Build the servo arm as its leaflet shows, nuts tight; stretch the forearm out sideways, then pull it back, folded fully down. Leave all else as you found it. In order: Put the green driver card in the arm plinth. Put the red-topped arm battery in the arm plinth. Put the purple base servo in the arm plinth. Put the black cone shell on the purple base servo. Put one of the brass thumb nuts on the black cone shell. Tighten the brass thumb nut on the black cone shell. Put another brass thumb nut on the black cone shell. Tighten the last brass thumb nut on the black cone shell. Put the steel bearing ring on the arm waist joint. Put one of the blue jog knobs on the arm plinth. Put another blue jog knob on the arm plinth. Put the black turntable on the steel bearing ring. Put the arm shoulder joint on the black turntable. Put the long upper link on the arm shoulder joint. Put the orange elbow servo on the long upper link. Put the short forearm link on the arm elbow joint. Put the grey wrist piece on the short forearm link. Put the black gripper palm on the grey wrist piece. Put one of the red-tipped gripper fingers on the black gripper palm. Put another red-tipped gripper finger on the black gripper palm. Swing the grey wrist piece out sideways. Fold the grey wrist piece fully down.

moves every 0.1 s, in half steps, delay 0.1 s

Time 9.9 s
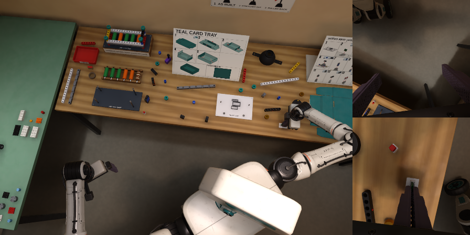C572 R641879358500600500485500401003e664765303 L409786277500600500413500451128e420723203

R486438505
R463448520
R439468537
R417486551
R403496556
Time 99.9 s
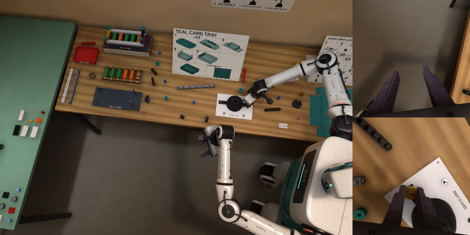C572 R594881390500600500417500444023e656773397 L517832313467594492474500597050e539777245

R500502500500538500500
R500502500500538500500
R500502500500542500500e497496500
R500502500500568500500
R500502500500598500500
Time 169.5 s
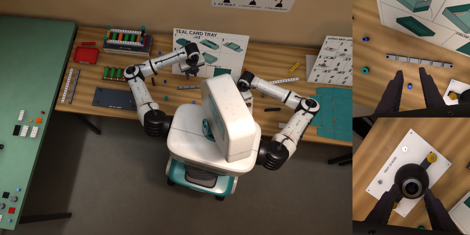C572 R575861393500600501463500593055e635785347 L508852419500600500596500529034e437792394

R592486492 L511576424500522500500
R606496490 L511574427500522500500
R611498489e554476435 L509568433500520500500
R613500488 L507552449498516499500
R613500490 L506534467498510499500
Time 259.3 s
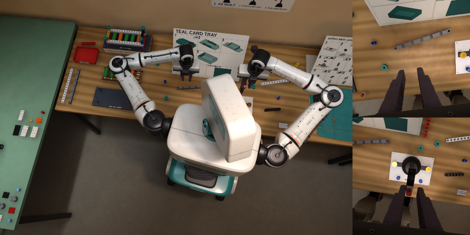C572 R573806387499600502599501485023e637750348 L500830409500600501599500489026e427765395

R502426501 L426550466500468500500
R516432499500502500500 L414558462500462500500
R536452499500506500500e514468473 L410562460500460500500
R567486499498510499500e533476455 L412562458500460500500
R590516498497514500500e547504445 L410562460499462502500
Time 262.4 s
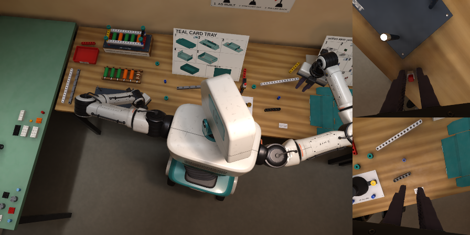C572 R642814386500600500585500448023e658756313 L436884381500600501566499575012e393764350

hold
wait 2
L500486500
L503468502
L517448507500504500500
L538434513498508499500
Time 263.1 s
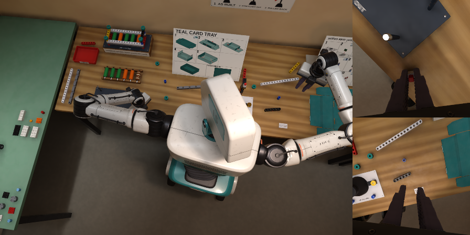C572 R642814386500600500585500448023e658756313 L436881382500600501566499575012e392762348

L565432522497514500500
L587436530499518502500
L599438537500520500500
L603440538500522500500
L605440536500524500500e544528596
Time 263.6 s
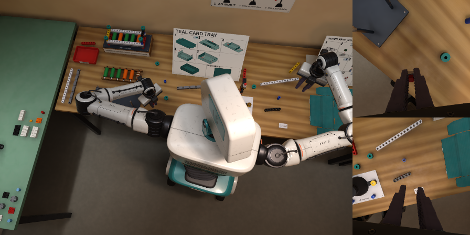C572 R642814386500600500585500448023e658756313 L458861389500600501577499564012e397767360

L603440538500522500500e553514600
L602440537500522500500
L602440537498522499500
L605440536498522499500
L604440533500522500500
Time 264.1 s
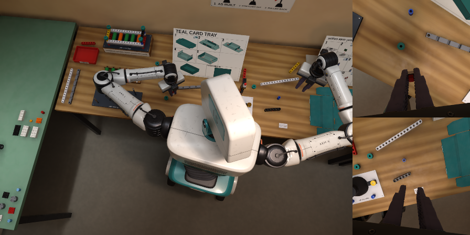C572 R642814386500600500585500448023e658756313 L487844399500600500589500545012e416770387

L604440526501522498500
L605440515501522498500
L606440503501522498500
L608438497501522498500e606466544
L609438492501522498500
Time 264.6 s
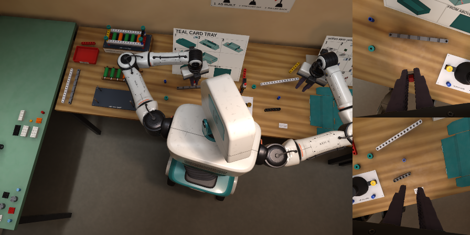C572 R642814386500600500585500448023e658756313 L514828403500600500596500527012e439766401

L607440491501522498500
L609440490500522497500
L610440491498522499500
L609440492501522498500
L607440491501520498500e606458483
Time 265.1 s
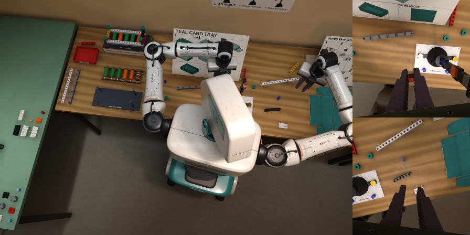C572 R642814386500600500585500448023e658756313 L544811400500600500600500506012e470756406

L603446493501520498500e600456474
L596456493501520498500e594470469
L572486495502514497500e566490476
L546516498502508497500
L520530500501504498500
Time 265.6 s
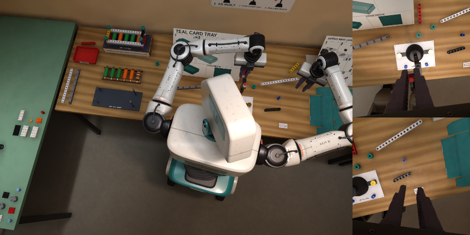C572 R642814386500600500585500448023e658756313 L571799398500600500599500488012e497748399

L506530502
L500520503
hold
L498500499
hold
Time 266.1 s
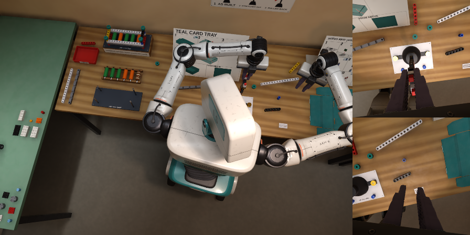C572 R642814386500600500585500448023e658756313 L573805398501600500599499486012e499751399

hold
L500500500
L501502498
L501504498500502500500
L501506498
L500508500
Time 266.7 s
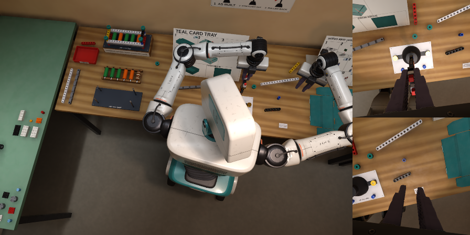C572 R642814386500600500585500448023e658756313 L573805397500600500599500485012e499751399

L500512500
L500512500
L500512500
L500512500
L500514500
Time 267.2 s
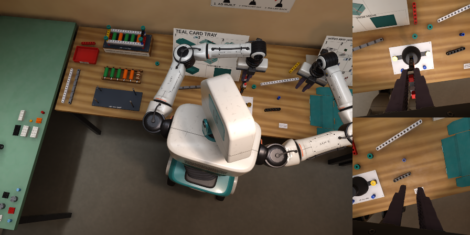C572 R642814386500600500585500448023e658756313 L573808397501600500599499485012e499753399

L498518499
L498522499
L498522499
hold
hold
L498510499500500500500
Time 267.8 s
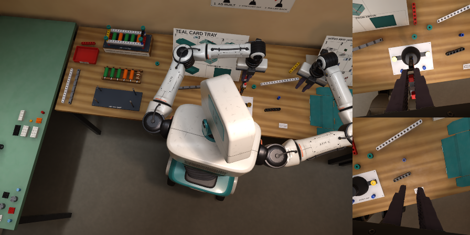C572 R642814385500600500585500448023e658756313 L574808397501600501599499485012e499753399

L500500500500500500511
L500498500
hold
hold
L500498500
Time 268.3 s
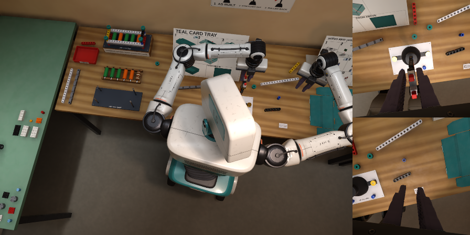C572 R642814386500600500585500448023e658756313 L573808397501600501599499485023e498753400

L500486500
L500466500
L500440500
L500420500500500500477e505450486
L501410498e507434480
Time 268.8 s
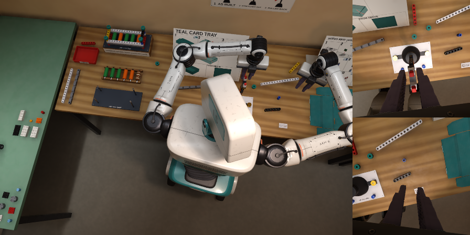C572 R642814386500600500585500448023e658756313 L573801397501600501599499485023e499749399

L505414494e512432474
L516442485e518446471
L525480476500500503500e527468473
L524526478e524498488
L519562484499500502500e510524503
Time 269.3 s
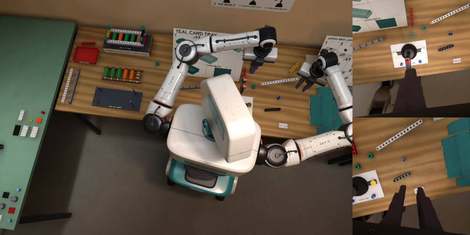C572 R642814386500600500585500448023e658756313 L576783394501600501599499485000e503734392

L510582493e503536512
L504588498
L500588500
L500580500
L500558500
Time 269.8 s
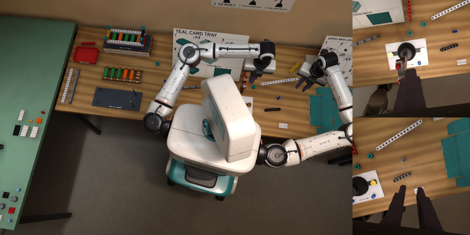C572 R642814386500600500585500448023e658756313 L579804392500600500599500485000e504744395

L500538500
L500518500
hold
hold
L494498501
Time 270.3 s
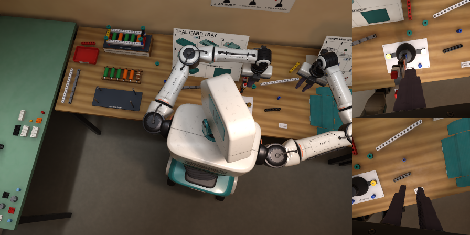C572 R642814386500600500585500448023e658756313 L579814392500600500599500485000e504749396

L486496502
L476496505
L468496507e466490513
L461498506
L459502505500500500500
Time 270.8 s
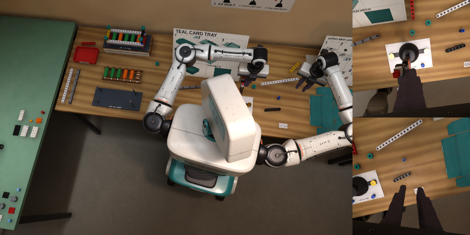C572 R642814386500600500585500448023e658756313 L573813393501600501599500485000e497748399

L459506505
L461512506
L462516505
L465520504
L468524504
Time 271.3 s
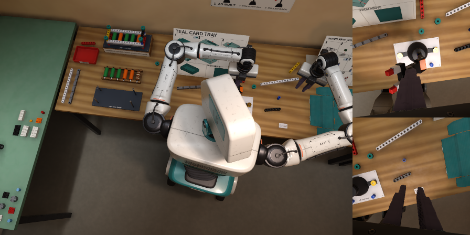C572 R642814386500600500585500448023e658756313 L564815394501600500599499485000e488749403

L470528503
L473532503
L478534504
L483534503e485510504
L486532502
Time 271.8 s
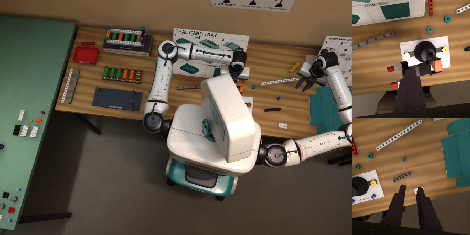C572 R642814386500600500585500448023e658756313 L556823395501600500599499485000e481754405

L490526503
L494518501
hold
hold
hold
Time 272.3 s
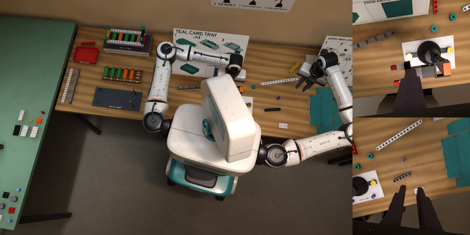C572 R642814386500600500585500448023e658756313 L554829396501600500599500485000e479756405

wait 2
L499508502
L499516502
L500526500
L500534500
L506538499
L508540499
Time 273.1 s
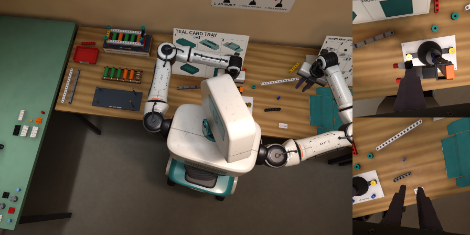C572 R642814386500600500585500448023e658756313 L554834396500600500599500485000e480759406

L514538498
L514534498
L513524499
L508516499
L506508499
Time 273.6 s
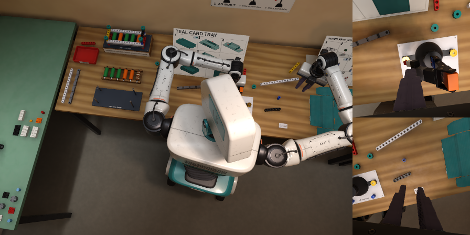C572 R642814386500600500585500448023e658756313 L557844395500600500599500485000e483764405

hold
hold
L497498500
L487486501e485486504
L470466501e469474505
